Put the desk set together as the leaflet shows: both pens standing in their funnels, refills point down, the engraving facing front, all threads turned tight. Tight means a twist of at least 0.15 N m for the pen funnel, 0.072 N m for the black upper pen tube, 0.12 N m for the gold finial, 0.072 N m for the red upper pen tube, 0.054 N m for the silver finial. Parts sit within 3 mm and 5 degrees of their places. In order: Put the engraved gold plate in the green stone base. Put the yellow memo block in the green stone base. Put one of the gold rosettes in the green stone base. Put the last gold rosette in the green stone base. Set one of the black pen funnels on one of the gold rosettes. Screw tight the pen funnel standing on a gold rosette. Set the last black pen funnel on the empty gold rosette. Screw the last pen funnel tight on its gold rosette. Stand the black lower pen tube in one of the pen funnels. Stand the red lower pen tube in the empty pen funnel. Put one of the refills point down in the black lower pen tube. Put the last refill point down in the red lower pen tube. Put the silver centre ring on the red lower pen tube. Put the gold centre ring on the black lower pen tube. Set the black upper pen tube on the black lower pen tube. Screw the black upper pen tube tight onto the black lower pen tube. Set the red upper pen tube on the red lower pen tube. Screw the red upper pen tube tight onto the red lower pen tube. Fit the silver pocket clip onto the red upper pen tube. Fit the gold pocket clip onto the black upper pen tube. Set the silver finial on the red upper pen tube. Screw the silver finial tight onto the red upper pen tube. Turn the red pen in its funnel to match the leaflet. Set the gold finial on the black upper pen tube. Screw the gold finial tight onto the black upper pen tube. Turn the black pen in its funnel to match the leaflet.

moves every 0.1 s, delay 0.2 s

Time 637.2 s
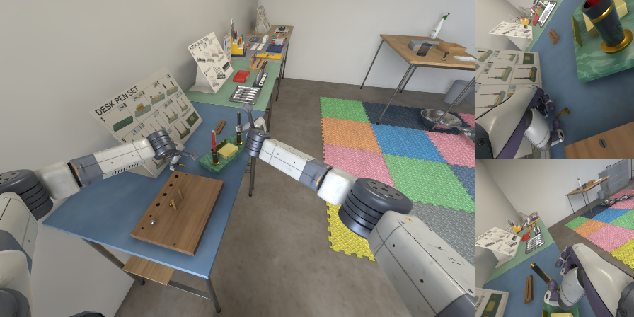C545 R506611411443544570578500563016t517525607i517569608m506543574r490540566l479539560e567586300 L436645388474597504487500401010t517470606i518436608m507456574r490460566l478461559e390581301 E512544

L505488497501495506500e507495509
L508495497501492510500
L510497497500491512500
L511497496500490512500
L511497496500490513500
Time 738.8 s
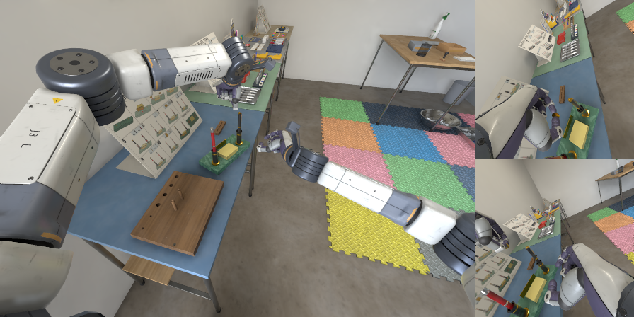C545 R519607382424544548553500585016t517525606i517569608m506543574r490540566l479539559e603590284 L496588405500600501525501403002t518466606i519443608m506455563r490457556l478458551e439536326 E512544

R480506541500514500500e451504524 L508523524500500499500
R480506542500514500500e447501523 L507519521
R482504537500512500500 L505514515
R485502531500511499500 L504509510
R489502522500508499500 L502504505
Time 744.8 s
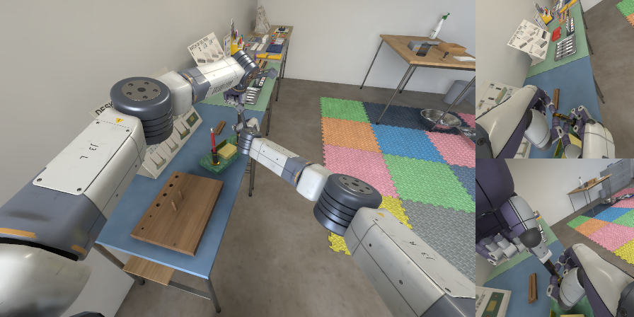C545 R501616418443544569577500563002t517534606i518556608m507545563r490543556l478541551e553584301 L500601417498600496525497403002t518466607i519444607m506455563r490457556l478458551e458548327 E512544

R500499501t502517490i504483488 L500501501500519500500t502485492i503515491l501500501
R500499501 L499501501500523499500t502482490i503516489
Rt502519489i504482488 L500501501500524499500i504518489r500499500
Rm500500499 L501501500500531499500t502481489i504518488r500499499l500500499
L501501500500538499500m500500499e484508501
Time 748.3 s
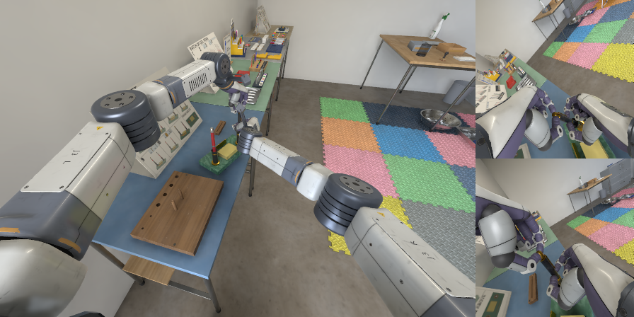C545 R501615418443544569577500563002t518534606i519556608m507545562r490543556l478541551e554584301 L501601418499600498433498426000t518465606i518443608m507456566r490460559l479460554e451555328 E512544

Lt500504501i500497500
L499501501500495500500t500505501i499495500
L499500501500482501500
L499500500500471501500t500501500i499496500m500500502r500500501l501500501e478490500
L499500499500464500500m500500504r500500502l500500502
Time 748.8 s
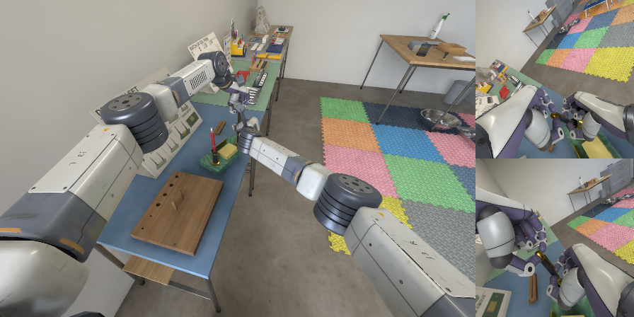C545 R501615418443544569577500563002t518534606i519556608m507545562r490543556l478541551e553583301 L501601417499600498437498422008t518470607i518438608m507456568r490460561l479460555e449555328 E512544

L499500500500460500500t499497500i500503500m500500506r500500505l500501504
L500501500500458501500t500495500i501506500e515486498
L501500500500458501500
L500499500500458501500t500497500i501506500
L500500499500458502500t500502500i500502499
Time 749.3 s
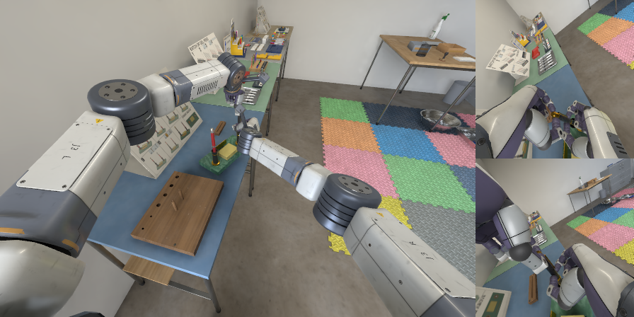C545 R501615418443544569577500563002t518534606i519556608m507545562r490543556l478541551e553584301 L500601417500600497505497400003t518466607i518441609m507457574r490460566l478461559e451548328 E512544

L501500499500470502500t500494496i501508495m500500498r500500498l501499499
L502500499500488501500t502487492i503513491m500500497r500500497l501500497
L500500500500510500500t502483489i503516489
L499500500500529499500t502484490m500500497r500500497l501500497e459491507
L499500501499540499500t502482490i504517490m500500497r500500497l501499497
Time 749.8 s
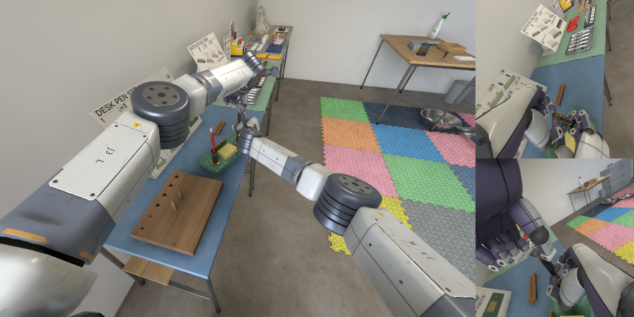C545 R501615418443544569577500563002t518534607i519556608m507545562r490543556l478541551e553584301 L500601417499600498539499408001t518466606i518443607m507456572r490460563l479461557e462549327 E512544

L501500501499543499500m500500497
L502500501499542498500m500500497r500500497l500500498
L501500500499542498500t502482489i504517489m500500497l500500498
L501500500500539498500m500500497r500499497
L501500501500537498500
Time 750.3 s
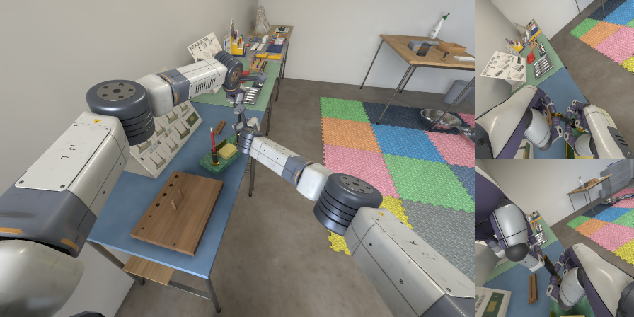C545 R501615418443544569577500563002t518534606i519556608m507545562r490543556l478541551e554584301 L501601417499600497465497406000t518465607i518443608m507456567r491460559l479460553e446551328 E512544

L501500501500532499500t501487492i503513492
L502501500500519499500t500496498i501504498m500500501r500501501
L501501499t500501500i500499500l500500501
Lt500504501i500497500
L499501500500496500500t500506501i499494500m500500501r500500501
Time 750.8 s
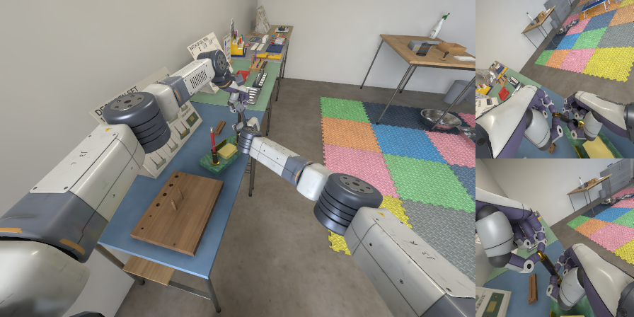C545 R501615418443544569577500563002t518534607i519556608m507545562r490543556l478541551e553584301 L501601418500600498429498430001t518465607i518442608m507456566r491460558l479460553e452555328 E512544

L500501500500483501500t500506501i499494499m500500504r500500503l500500502e482494501
L499500500500470501500t500502499m500500506r500500503l501502503
L499500499500463501500t500499499i500499500l500501505
L499500500500460500500t499497499i500502500m499500504r499499505l500500505
L500500500500458500500t500495500i501505500e514486499
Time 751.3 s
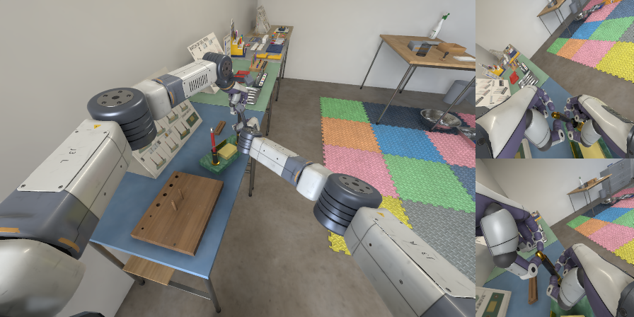C545 R501615418443544569577500563002t518534606i519556608m507545562r490543556l478541551e553584301 L501601417499600498459497409010t518471607i518436608m507457572r491461562l479462556e445552328 E512544

L501500500500458501500t500495500i501505500
L501499500500458502500i500505500
L500500500500458501500t500499500i500505500
L500500499501470501500t500504500i500505500
Lt500503499i501506499
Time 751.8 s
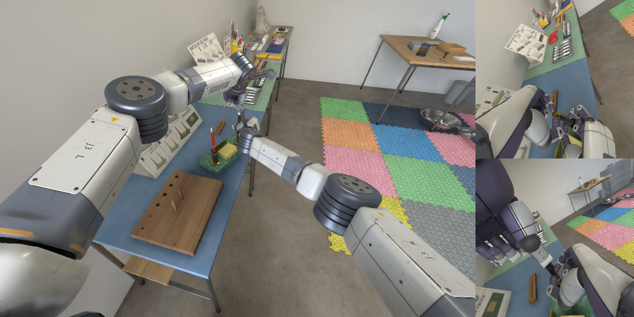C545 R501615418443544569577500563002t518534606i518556608m507545562r490543556l478541551e553583301 L500601417500600498535498406003t517467607i518441608m506457574r490460566l479461560e461548327 E512544

L500501500499510500500t501495497i501505497r500500499l500500499e489494502
L500501501499529499500t501487494i502510493m500500497r500500497l500500497
L500501501499539499500t502481490i503515488l501500497
L500500501499543499500m500500497r500500497
L502500501500543499500t502482490i504517488m500500497r500500497l501499497
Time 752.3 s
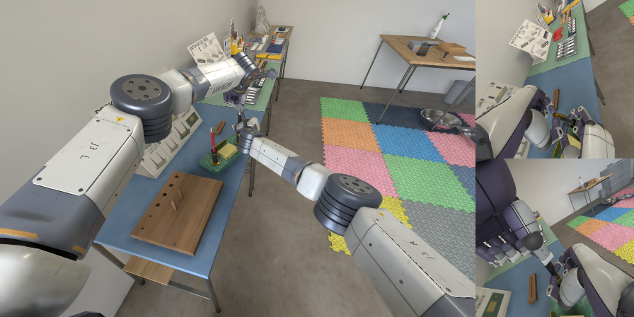C545 R501615418443544569577500563002t518534606i519556608m507545562r490543556l478541551e553584301 L500601417499600498519498402001t518466606i519444608m506457572r490460564l478461558e458547327 E512544

L502500500500541498500m500500497
L501500500500540498500m500500497r500500497
L501500501500537498500m500500497r500499497l500500498
L501500501500531498500
L501500500500519499500m500500497r500499497l500499498
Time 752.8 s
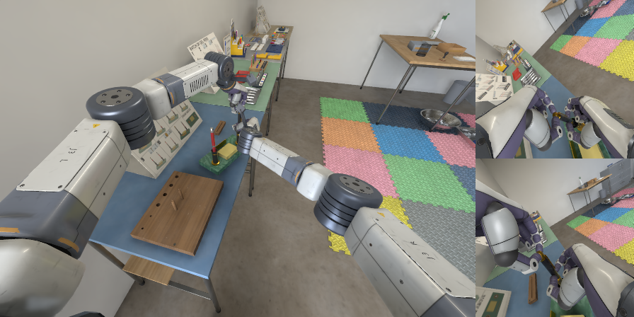C545 R501615418443544569577500563002t518534606i519556608m507545562r490543556l478541551e554584301 L501601418499600498441497419000t518465606i518444608m506457567r490459560l479460554e448554328 E512544

hold
L500500500
Lm500499498r500499499l500499498
Lt502488493i503513492m500499499l500499499
Lt501496498i501504498m500500501l500500501
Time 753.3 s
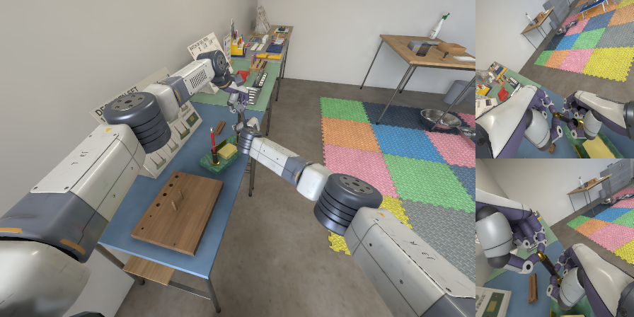C545 R501615418443544569577500563002t518534606i519556608m507545562r490543556l478541551e554584301 L501601418499600498429498430000t517465606i518444608m506457564r490459557l478459552e453555328 E512544

L500500500500499500500t500501500i500499500m500501501r500501501l500501501
Lt500504500i500497500
L500500501500496500500t500506500i499494499m500500501
L499500501500483501500t500506500i499493499m500500505r500501504l501501503e483493500
L499500500500471501500t500501500i499495499m500500506
L499501499500464500500i500498500m500500506
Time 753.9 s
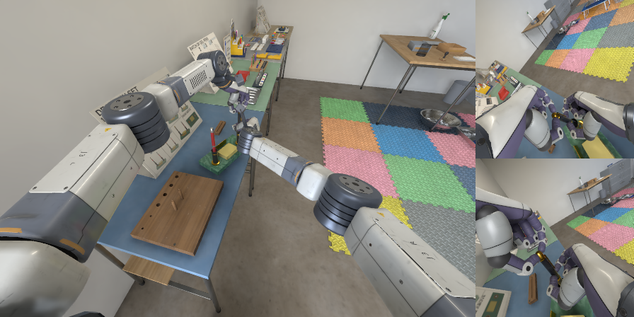C545 R501615418443544569577500563002t518534606i519556608m507545562r490543556l478541551e553584301 L501601417499600498431498428005t517469606i518440608m506457564r490459557l478459552e452555328 E512544

L500501500500460500500i500502500m500500506r500500506l500501505
L499500500500458501500t500495500i500505500
L500500499501458501500
L501500499501458501500i501505500e538493498
L500500500500458501500i501505500
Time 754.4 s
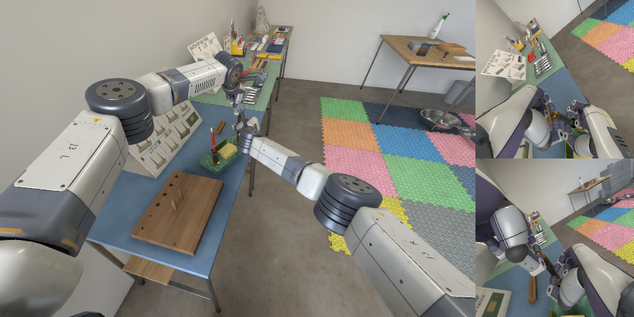C545 R501615418443544569577500563002t518534606i519556608m507545562r490543556l478541551e553583301 L500601417500600497497497400006t517468606i518438608m506457574r490460565l478461559e451547328 E512544

L501499500500470501500t500503500i501505500
Li500505500
L500500500499510500500t501496498i500504498m500500499r500500499
L500501500499530500500t502487494i502509493m500500497r500500497l501499498
L499501501499540499500t502482491i503515489
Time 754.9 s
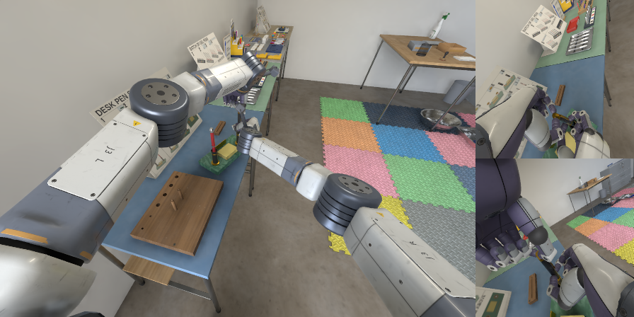C545 R501615418443544569577500563002t518534606i519556608m507545562r490543556l478541551e553584301 L500601417500600498543499410004t517469606i519444608m506457574r490460566l478461559e462548326 E512544

L500500501500542499500t502483491m500500497r500500497l501499497e462501503
L502500501500542498500t501483491i503517489m500500497r500500497
L502500500499542498500m500500497l500500498
L501500501500539498500i503518488m500500497r500500497l500500498
L501500501500536498500m500500497r500500497l500500498
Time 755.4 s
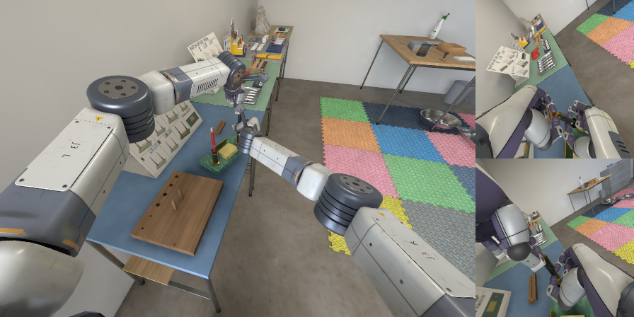C545 R501615418443544569577500563002t518534606i519556608m507545562r490543556l478541551e554584301 L501601417499600498480497402000t518465606i519443608m506457570r490460562l479460556e447548328 E512544

L501500500500531499500t501488494i503513492m500500498r500500498
L502500499500519499500t500496498i501504498m500500501r500500501l500500501
Lt500501500i500499500m500500502
Lt500504501i500497500
L499501501500496501500t500506500i499494499m500500501r500500501
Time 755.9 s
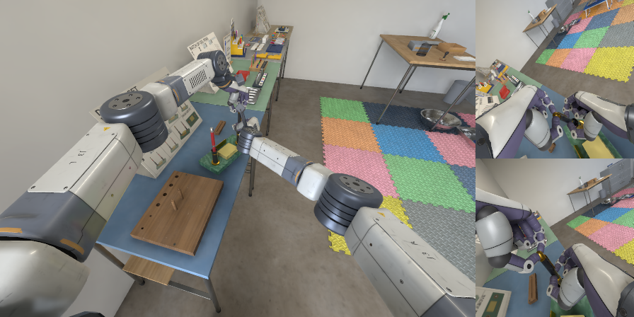C545 R501615418443544569577500563002t518534606i519556608m507545562r490543556l478541551e553584301 L501601417500600498429498430000t518465606i518443609m506457567r491460560l479460555e452555328 E512544

L499501501500484501500t500506501i499494499m500500502r500500502l500500502
L499500500500472501500t500502500m500500504r500500503l500501503e478488500
L499500499500464500500t500499500i500499500m500500505r499499503
L499500500501460501500i500501500r500500504l500501503
Rt501516490i504484489l500501500 L500500500501458501500t500495500i501505500
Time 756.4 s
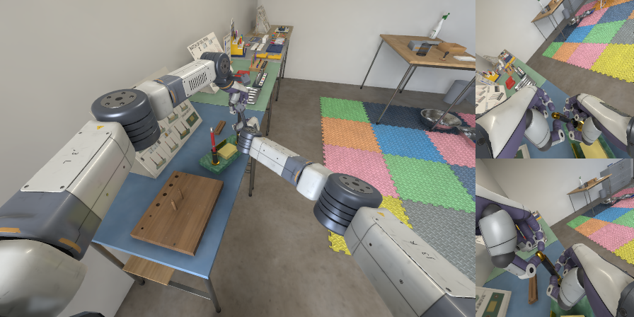C545 R501615418443544569577500563002t518534606i519556608m507545562r490543556l478541551e554583301 L501601417499600497452497413010t518471607i518436608m506457571r491460563l478460558e446550328 E512544

Rt500514492i503486491 L501500500500458501500t500495500i501505500
Rt501516491i504484490 L500500500500458501500i501505500
Rt500515492i503485490 L500499500500458501500i501505500
Rt500510495i502489494r500501499l500500499 L500500499500468501500t500503500i500505500
Rt500509495i502490494 Lt500503499i500505500
